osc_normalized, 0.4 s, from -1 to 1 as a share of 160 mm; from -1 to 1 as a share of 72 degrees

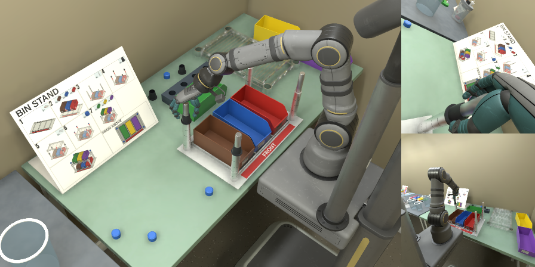R 459 194 175, 1 0 -100, 71 70 0, 39, tips 13 13 105, 18 65 106, 3 65 106. Base. Camera -201 884 1146, 44 -51 -74, -75 -66 1

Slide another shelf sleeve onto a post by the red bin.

[0.013, -0.009, 0.169, 0.000, 0.000, 0.000, -0.05, 0.000, 0.000, 0.000, 0.000, 0.000, 0.000, 0.000, 0.000, 0.000, 0.000, 0.000, 0.000]
